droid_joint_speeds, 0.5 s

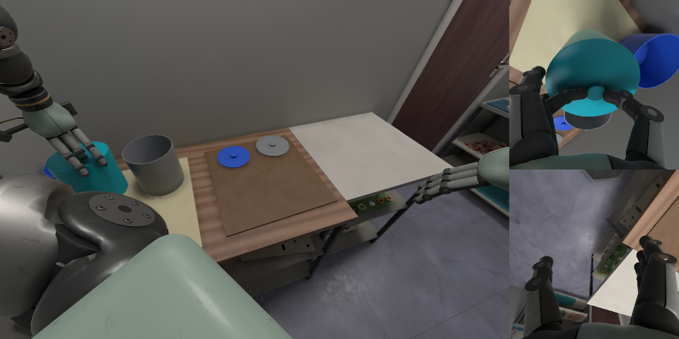R joints 135 19 -124 94 -71 41 68, 544 -126 303, 0 0 -100, 0 100 0, 126, tips 0 -75 145, 23 74 147, 0 74 147, -23 74 147. L joints 39 147 -61 109 -68 32 -13, 115 683 283, -1 8 -100, -10 99 8, 20, tips 0 21 131, 23 -78 145, 0 -17 132, -23 -77 145. Torso joints 720. Base. Head 40 45. Camera 115 56 629, 54 45 -71, 64 -77 0

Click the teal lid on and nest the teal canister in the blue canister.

[0.00, 0.00, 0.00, 0.00, 0.00, 0.00, 0.00, 0.00, 0.000, 0.000, 0.000, 0.000, 0.000, 0.000, 0.000, 0.000, 0.000, 0.000, 0.000, 0.000, -0.07, 0.01, 0.18, -0.23, -0.24, 0.15, -0.21, 0.95, 0.000, 0.000, 0.000, 0.000, 0.000, 0.000, 0.000, 0.000, 0.000, 0.000, 0.000, 0.000, -0.002, 0.000, 0.000, 0.000, 0.00, 0.00]
